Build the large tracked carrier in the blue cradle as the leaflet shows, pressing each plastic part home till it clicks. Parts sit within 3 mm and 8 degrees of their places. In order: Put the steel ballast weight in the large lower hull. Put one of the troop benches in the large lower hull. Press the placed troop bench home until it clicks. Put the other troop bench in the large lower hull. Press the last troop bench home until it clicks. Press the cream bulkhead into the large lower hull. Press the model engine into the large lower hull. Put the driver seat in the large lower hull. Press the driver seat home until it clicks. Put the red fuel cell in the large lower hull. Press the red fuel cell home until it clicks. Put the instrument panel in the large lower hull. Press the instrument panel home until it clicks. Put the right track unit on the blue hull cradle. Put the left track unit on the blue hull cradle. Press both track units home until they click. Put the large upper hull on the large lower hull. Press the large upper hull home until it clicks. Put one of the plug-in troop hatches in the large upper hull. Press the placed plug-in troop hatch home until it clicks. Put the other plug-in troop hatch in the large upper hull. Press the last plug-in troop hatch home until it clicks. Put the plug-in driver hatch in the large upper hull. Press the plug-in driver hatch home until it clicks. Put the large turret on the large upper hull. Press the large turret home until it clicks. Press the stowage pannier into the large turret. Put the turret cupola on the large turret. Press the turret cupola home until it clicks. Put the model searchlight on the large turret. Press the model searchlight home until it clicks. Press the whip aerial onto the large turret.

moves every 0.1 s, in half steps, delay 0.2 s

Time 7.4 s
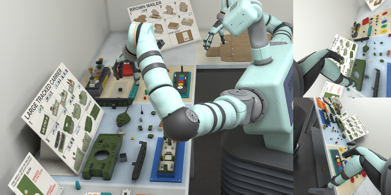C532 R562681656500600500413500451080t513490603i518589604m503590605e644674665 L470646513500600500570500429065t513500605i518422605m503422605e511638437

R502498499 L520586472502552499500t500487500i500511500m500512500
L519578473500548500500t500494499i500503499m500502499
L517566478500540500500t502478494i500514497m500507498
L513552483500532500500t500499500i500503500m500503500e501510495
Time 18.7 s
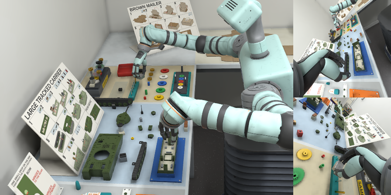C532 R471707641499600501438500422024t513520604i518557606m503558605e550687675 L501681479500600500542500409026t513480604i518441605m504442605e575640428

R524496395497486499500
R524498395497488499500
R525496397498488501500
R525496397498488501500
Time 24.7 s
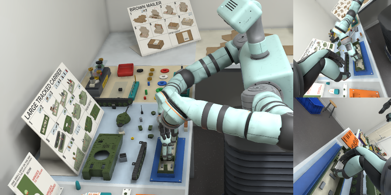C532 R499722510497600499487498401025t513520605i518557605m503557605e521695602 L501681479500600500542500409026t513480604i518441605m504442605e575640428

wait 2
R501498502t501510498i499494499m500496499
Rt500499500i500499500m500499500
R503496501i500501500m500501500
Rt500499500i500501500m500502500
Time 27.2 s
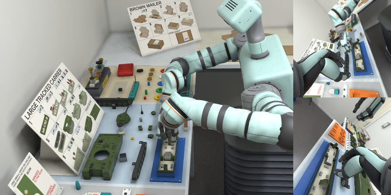C532 R498708520497600499455498410024t513522604i518557605m503559605e517685613 L501681479500600500542500409026t513480604i518441605m504442605e575640428

R496498560499556498500
R496498560500556500500
R495496561502556499500
R495496559501556497500
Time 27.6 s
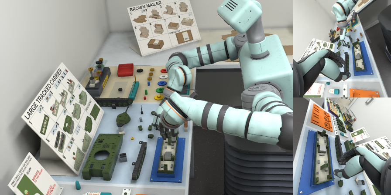C532 R496708533498600500422499437026t513520605i518559605m503559605e516682622 L501681479500600500542500409026t513480604i518441605m504442605e575640428

R495498559499558498500
R496498560499558498500
R496500560501556497500
R496504556502552499500
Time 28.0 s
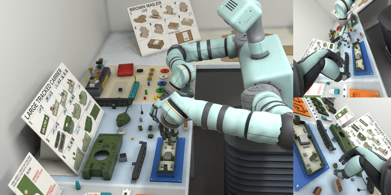C532 R494708548499600500402499480026t513520605i518559605m503559605e516675627 L501681479500600500542500409026t513480604i518441605m504442605e575640428

R497512550500548500500e501472509
R498526536500534500500
R499536522502520499500
R502534511
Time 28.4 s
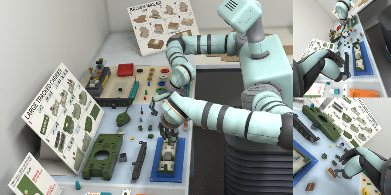C532 R493709560499600499402499520026t513520605i518559605m503559605e516666631 L501681479500600500542500409026t513480604i518441605m504442605e575640428

R502524503500502500500
R503514501
R503506501
hold
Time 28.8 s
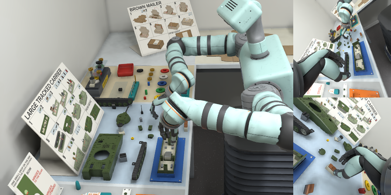C532 R493716563499600500404499529026t513520605i518559605m503559605e516669631 L501681479500600500542500409026t513480604i518441605m504442605e575640428

hold
hold
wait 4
R504510502
R504522502
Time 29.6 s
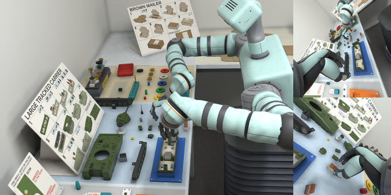C532 R493718563499600500404499529026t513520605i518559605m503559605e516670631 L501681479500600500542500409026t513480604i518441605m504442605e575640428

R502524503499500498500
R502518503
R504512502
R503506501
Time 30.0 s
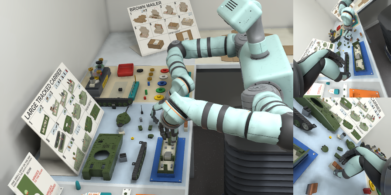C532 R493723563500600500404500529026t513520605i518559605m503559605e516673631 L501681479500600500542500409026t513480604i518441605m504442605e575640428

R501502502
hold
hold
Rt500503500i500498500m500498500
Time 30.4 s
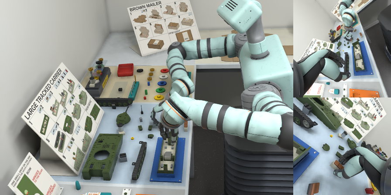C532 R493725563500600500404500529026t513520605i518559605m503559605e517675631 L501681479500600500542500409026t513480604i518441605m504442605e575640428

Rt500506500i500496500m500495500
hold
Rt500505500i500496500m500495500
Rt500505500i500496500m500495500
Rt500505500i500496500m500495500
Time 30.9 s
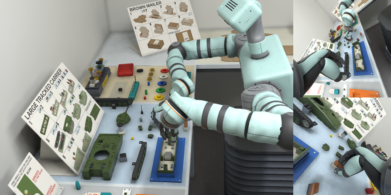C532 R493725563500600500404500529017t513525605i518555605m503555605e517675631 L501681479500600500542500409026t513480604i518441605m504442605e575640428

Rt500505500i500496500m500495500
Rt500501499i500499500m500499500
R503498501t500505498i500498499m500499499
Rt500510496i500496498m500498498
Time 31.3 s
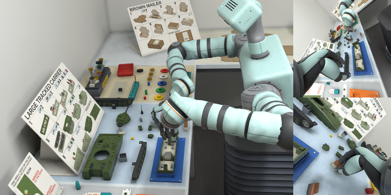C532 R493725563500600500404500529011t513528605i518552605m503551606e517675631 L501681479500600500542500409026t513480604i518441605m504442605e575640428

Rt501512496i500494498m501497498
Rm501496498
hold
hold
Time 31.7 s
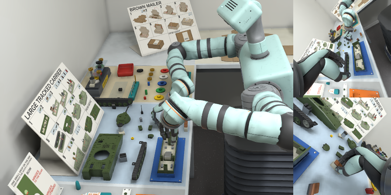C532 R493725563500600500404500529010t513529604i518552605m503551605e517675631 L501681479500600500542500409026t513480604i518441605m504442605e575640428

R503484501e500500500
R503468501
R504450502
R502436503
R503432501
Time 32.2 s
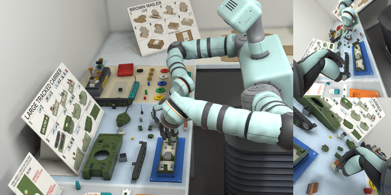C532 R493722563500600500404500529009t513529604i518552605m504551605e516673631 L501681479500600500542500409026t513480604i518441605m504442605e575640428

R503436501
R503450501e500472500
R503466501
R501482502
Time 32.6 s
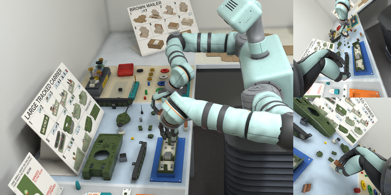C532 R493708563500600500404500529009t513529604i518552605m504551605e516662631 L501681479500600500542500409026t513480604i518441605m504442605e575640428

hold
hold
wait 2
B500504500
B500515500
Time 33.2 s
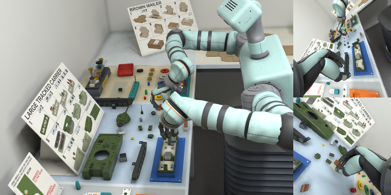C532 R493704563500600500404500529009t513529604i518552605m504551605e516659631 L501681479500600500542500409026t513480604i518441605m504442605e575640428

B501531500
B501544499
B501551499
B501552500
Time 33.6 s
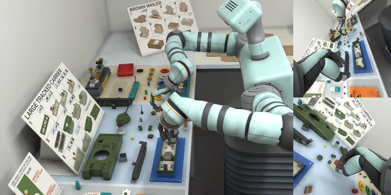C532 R492704558500600499404500529009t513529604i518552605m504551605e515659624 L500680475500600499542499409026t513480604i518441605m504442605e574640421

B501547500
B501536500
B501520500
hold
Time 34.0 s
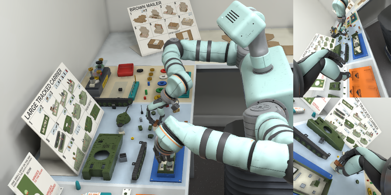C532 R489704536500600500404500529009t513529604i518552605m504551605e512659603 L496681452500600501541501409026t513480604i518441605m504442605e570640399

hold
hold
R502496496
hold
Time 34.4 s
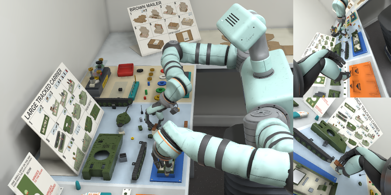C532 R488704530500600499404500529009t513529604i518552605m504551605e511659599 L495681447500600500541500409026t513480604i518441605m504442605e569640394

hold
hold
hold
hold
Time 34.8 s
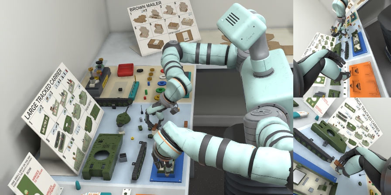C532 R488704529500600500404500529009t513529604i518552605m504551605e511659598 L495681445500600500541500409026t513480604i518441605m504442605e570640394

hold
R503496486500498500500t501509497i499494498
R506496471500494500500
R510498454500488500500
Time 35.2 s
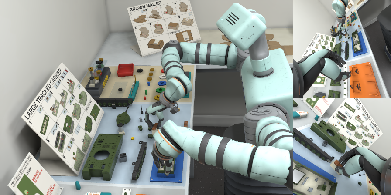C532 R488704530500600500404500529009t513529604i518552605m504551605e511659598 L495681446500600500541500409026t513480604i518441605m504442605e569640394

R513498439501486502500
R513496425501484502500e492518432
R516498416500482500500
R517506418498482501500
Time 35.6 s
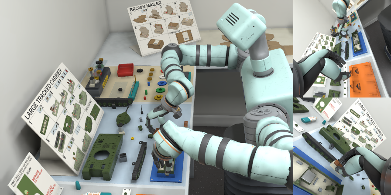C532 R489704520500600500402500522009t514529604i517552605m504551605e510659590 L495681446500600500541500409026t513480604i518441605m504442605e569640394

R514514429499484503500
R510526454498488501500
R507536477498494501500e503548482
R505532492
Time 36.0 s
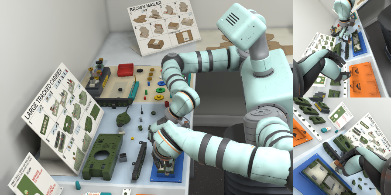C532 R492706502500600501400500509009t514529604i517552605m504551605e509663574 L495681446500600500541500409026t513480604i518441605m504442605e569640394

R502524499
R501514502
R504506502
hold
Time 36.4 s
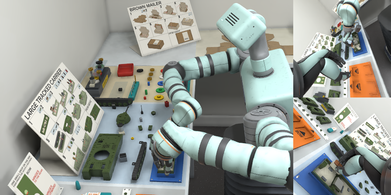C532 R492713499499600501400499506009t514529604i517552605m504551605e510671572 L495681446500600500541500409026t513480604i518441605m504442605e569640394

hold
hold
R501496502500498500500
hold
hold
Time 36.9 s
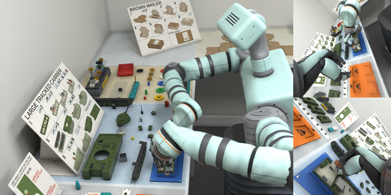C532 R493715499499600501400499506009t514529604i517552605m504551605e510672572 L495681446500600500541500409026t513480604i518441605m504442605e569640394

hold
R503504501498498501500
R502510499497496502500
R502512499498496501500
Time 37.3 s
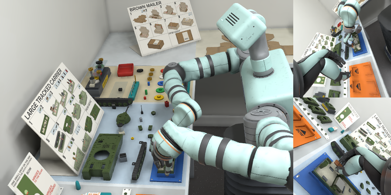C532 R492715499499600501400499505009t514529604i517552605m504551605e510672572 L495681446500600500541500409026t513480604i518441605m504442605e569640394

R503512501
hold
hold
hold
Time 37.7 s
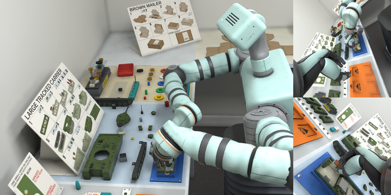C532 R492718499499600500400499503009t514529604i517552605m504551605e510675573 L495681446500600500541500409026t513480604i518441605m504442605e569640394

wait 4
R504500502
R504504502498502501500
R504504502
R503502501
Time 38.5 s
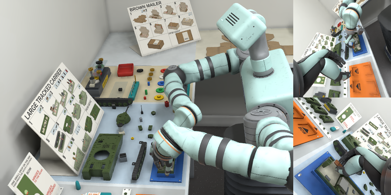C532 R493719499499600500400499503009t514529604i517552605m504551605e510675573 L495681446500600500541500409026t513480604i518441605m504442605e569640394

R501502502
R501502502
hold
hold
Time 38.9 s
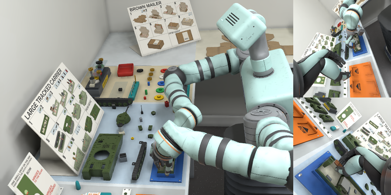C532 R492720499498600499400498504009t514529604i517552605m504551605e510676573 L495681446500600500541500409026t513480604i518441605m504442605e569640394

hold
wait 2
Rt500509498i500493498m499496499
R504496502t500507498i500495498m500497499
Rt500502500i500498500m500499500
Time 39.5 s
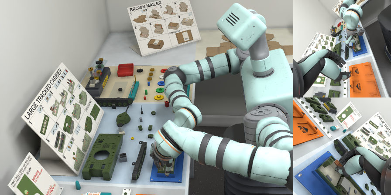C532 R492720499498600499400498504009t514529604i517552605m504551605e510676573 L495681446500600500541500409026t513480604i518441605m504442605e569640394

Rt500500499i500501500m501501500
Rt500499500i500502500m500502500
R503498501t500498500i500502500m500502500
Rt500498500i500503500m500503500
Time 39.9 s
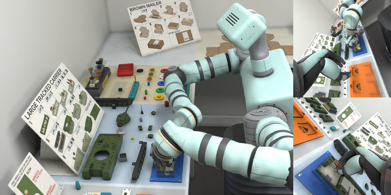C532 R493720499498600499400499504011t513528605i517552605m504551605e510676573 L495681446500600500541500409026t513480604i518441605m504442605e569640394

Rt500498500
Ri500501500m500503500
Rt500498500
Rt500498500m500501500
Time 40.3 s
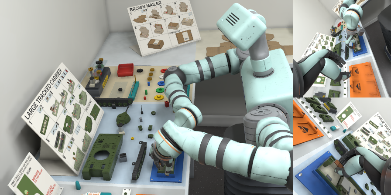C532 R493720499498600499400499504017t513526604i517555605m504554605e510676573 L495681446500600500541500409026t513480604i518441605m504442605e569640394

Rt500498500
Ri500501500
Rt500499500
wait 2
R501484502
R501472502
R504468502
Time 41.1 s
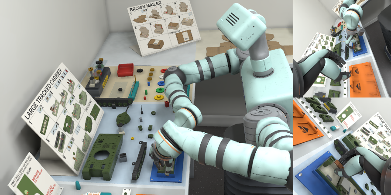C532 R493720499498600499400499504020t513523604i517556605m504556605e510676573 L495681446500600500541500409026t513480604i518441605m504442605e569640394

R504472502
R501480502
hold
hold
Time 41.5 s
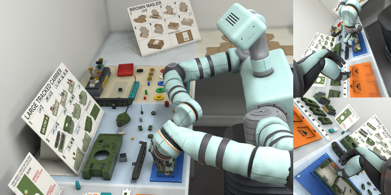C532 R493714499498600499400498504020t513523604i517556605m504556605e510672573 L495681446500600500541500409026t513480604i518441605m504442605e569640394

hold
Rt503501500i501504501m500501501
Rt523511498i501519501m499512504
Rt539527488i503542493m499530504
Rt539542474i504551483m500555492
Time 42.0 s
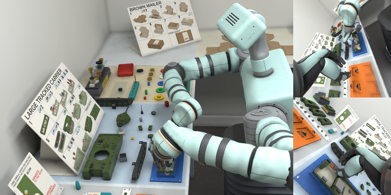C532 R492714499498600499400499504021t514523604i518557605m504556605e510672573 L495681446500600500541500409026t513480604i518441605m504442605e569640394

Rt519549464i503541479m501560477
Rt498542467i502522485m501542477
Rt492524480i501509492
Rt494508494i499500500m500504496
